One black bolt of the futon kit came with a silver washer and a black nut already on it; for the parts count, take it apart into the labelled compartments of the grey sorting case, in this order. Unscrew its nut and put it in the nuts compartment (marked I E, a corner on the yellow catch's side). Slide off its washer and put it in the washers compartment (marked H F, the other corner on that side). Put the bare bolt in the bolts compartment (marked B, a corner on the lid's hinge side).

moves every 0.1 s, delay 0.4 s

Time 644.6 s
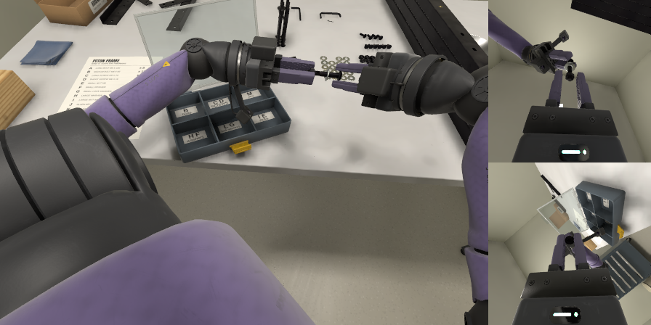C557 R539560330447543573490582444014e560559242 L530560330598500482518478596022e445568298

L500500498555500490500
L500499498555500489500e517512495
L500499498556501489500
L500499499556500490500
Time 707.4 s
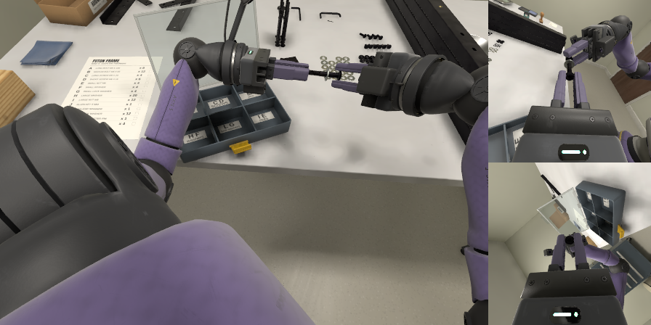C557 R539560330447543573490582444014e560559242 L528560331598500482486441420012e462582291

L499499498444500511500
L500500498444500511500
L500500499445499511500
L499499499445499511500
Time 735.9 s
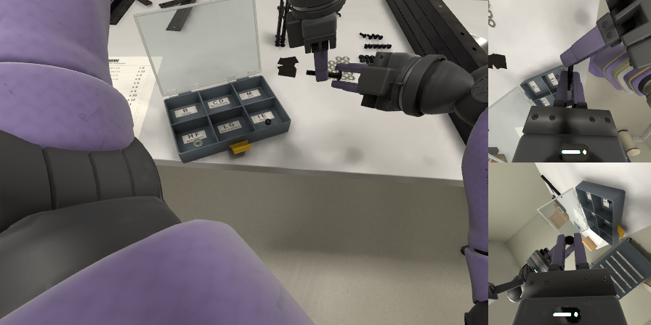C557 R539560330447543573489582444021e560559242 L533560329530595495485500401007e464510317

hold
R500498497 L495498499
R501496495 L487498500
R503494493 L477498502500498500500
R504493492 L468499504500496500500
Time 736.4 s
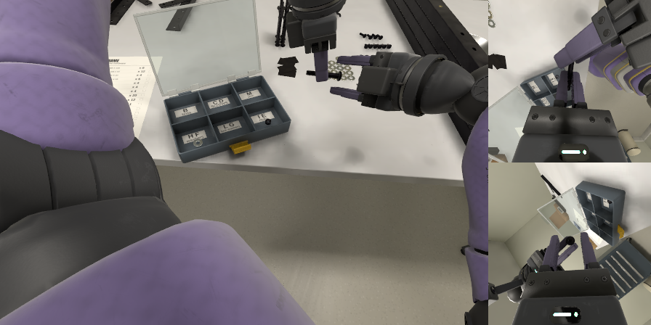C557 R539560330447543573490582444034e560559242 L533560329530595495485500401007e464510317

R505492490 L461503506500493500500
R506491489 L456509508501488501500
R507490489 L454513508501484501500
R507489488 L454516508500482500500
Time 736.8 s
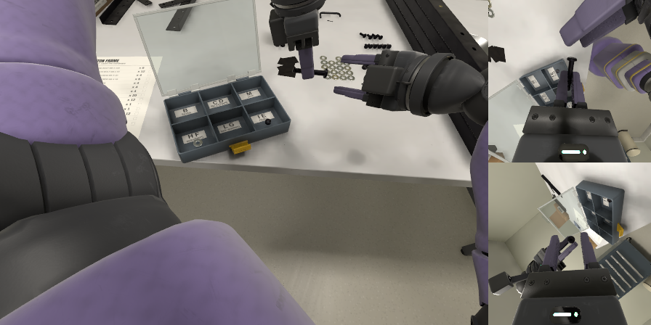C557 R540558327447543573490582444034e561559241 L522560331531595497489500401007e455514316

R507489487 L455518509500481500500e476550481
R507490488 L455518509500480500500e482543478
R507491489 L454517509500480500500e484536475
R506492489 L455517509501480500500
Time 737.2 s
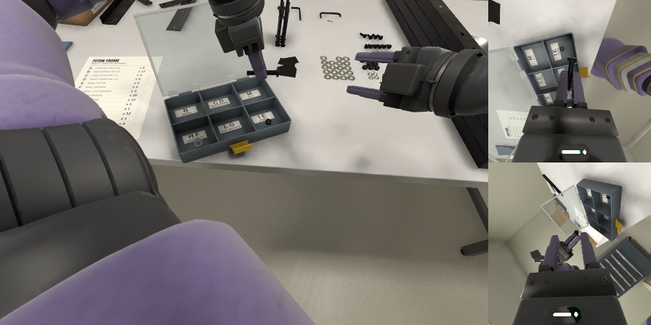C557 R544554323447543573490582444034e565558238 L502566336533594504513500401007e439533310

R505492490 L458517508501482501500
R505492492 L462516507500484501500
R504493493 L468516506500486501500
R504494493 L476517504500489500500
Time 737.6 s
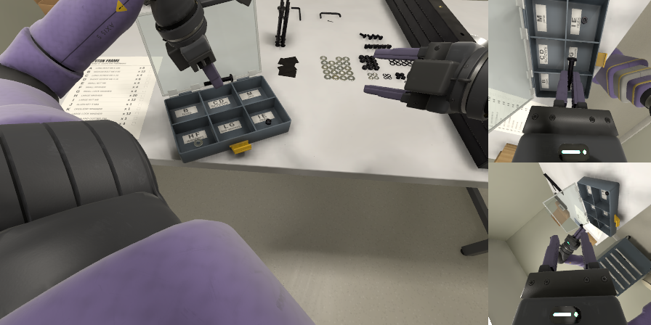C557 R547550319447543573490582444034e568558236 L483574340531594514541500409007e432552299

R504495493 L485516502501493500500
R502496494 L493514500
R501497496 L498510499
hold
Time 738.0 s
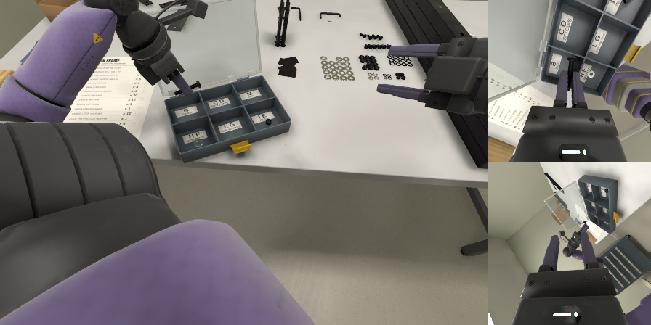C557 R549548316447543573490582444034e570557234 L472581343529594519556499417007e430558291

L500500499
hold
hold
hold
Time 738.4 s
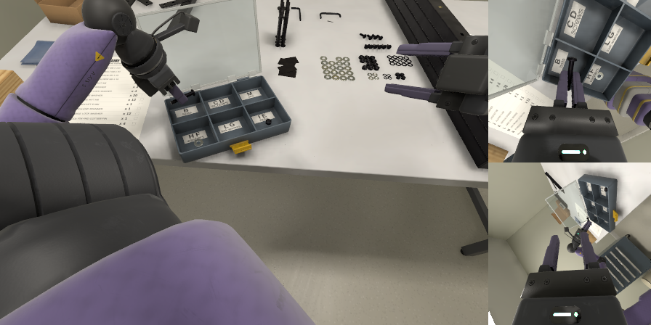C557 R550547315447543573490582444034e570557234 L470586344528594520558500419007e429560288

hold
hold
L500499499
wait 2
L499509499
L499519499
L500522498
L500520498500500500500
L500516499
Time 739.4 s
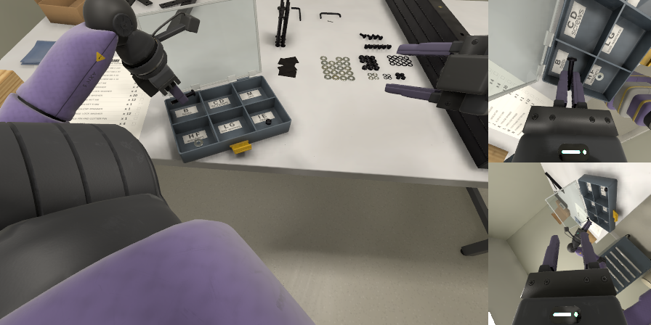C557 R550547315447543573490582444034e570557234 L470589344528594520558500419007e429560288

L499511499
hold
L500500498
hold
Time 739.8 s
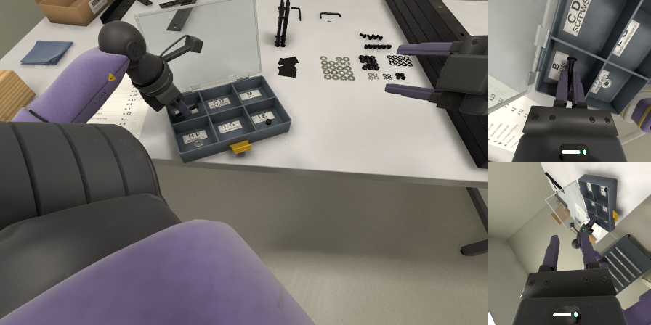C557 R550547315447543573490582444034e570557234 L470597344528594520558500419007e430563286

L500499499
L500499499500500500515
hold
hold
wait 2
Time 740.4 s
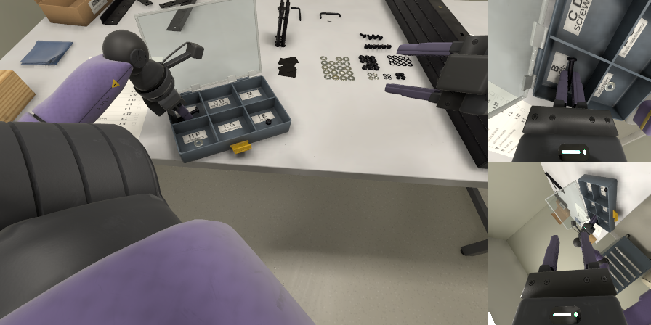C557 R550547315447543573490582444034e570557234 L470598344528594520558500419007e430563286

hold
L499498499
L500490499
L500481498
L500472498
L501465497501500498500
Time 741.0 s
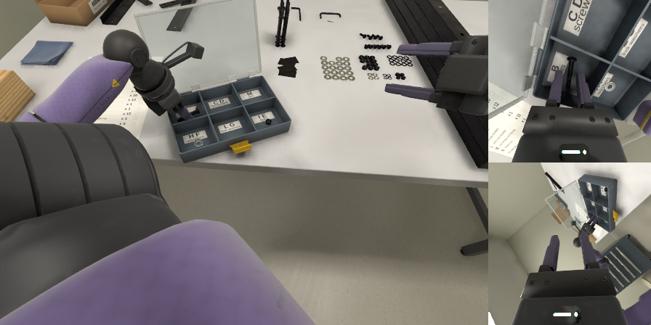C557 R550547315447543573490582444034e570557234 L470598344528594520558500419022e430563286

L504460490504500494500
L507458483507500490500
L509462479509500488500
L510468478509500487500
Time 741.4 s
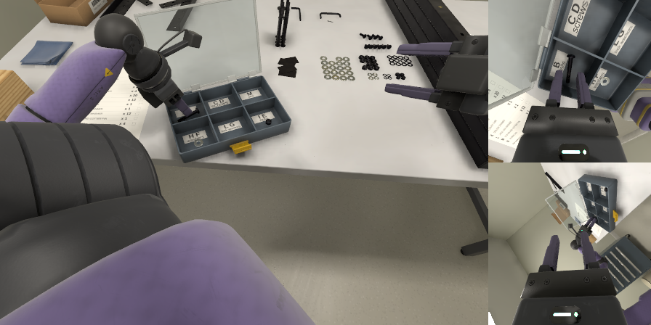C557 R550547315447543573490582444034e570557234 L470589343528594520558500419022e429560288

L509474480508500488500
L507478484507501490500
L505482487505501492500
L504487490504500494500
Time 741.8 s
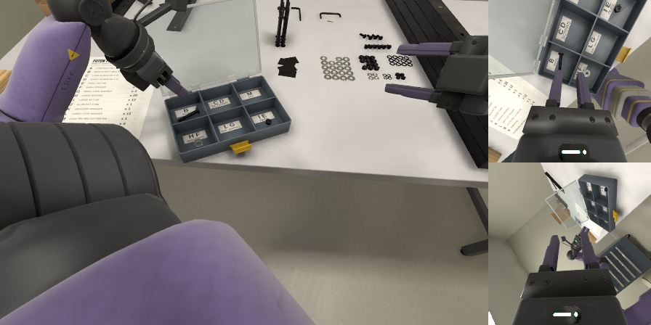C557 R550547315446543573490582444034e570557234 L474570335543584532559500419022e429564282

L502493494502500496500
L501497497
hold
hold
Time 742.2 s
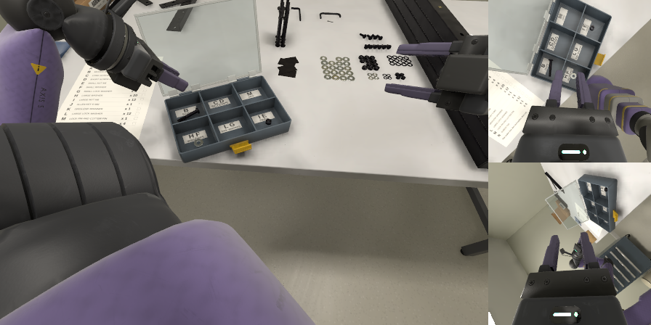C557 R550547315447543573490582444034e570557234 L476563330553575539559501419022e430568279

hold
hold
hold
hold
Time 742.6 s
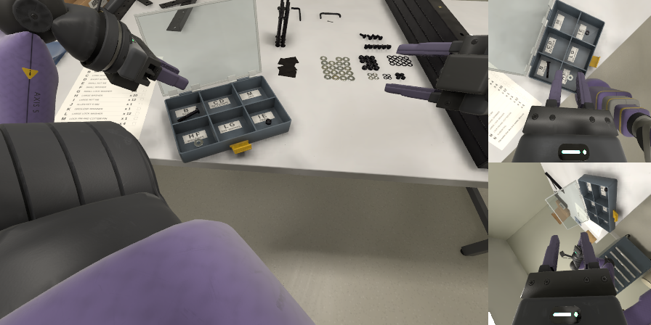C557 R550547315447543573490582444034e570557234 L476562330554574539558500419022e431568279

hold
hold
hold
hold
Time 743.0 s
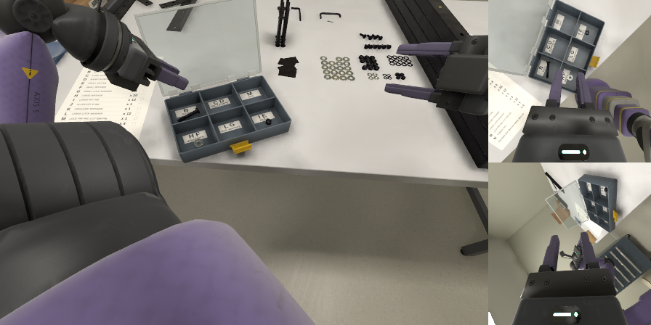C557 R550547315447543573490582444034e570557234 L476562330554574539558500419022e431568279

hold
hold
hold
hold
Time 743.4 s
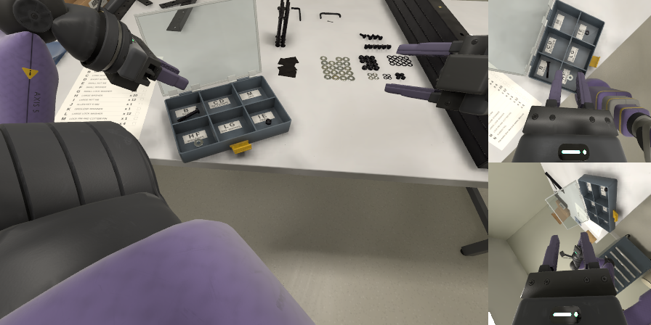C557 R550547315447543573490582444034e570557234 L476562330554574539558500419022e431568279

done
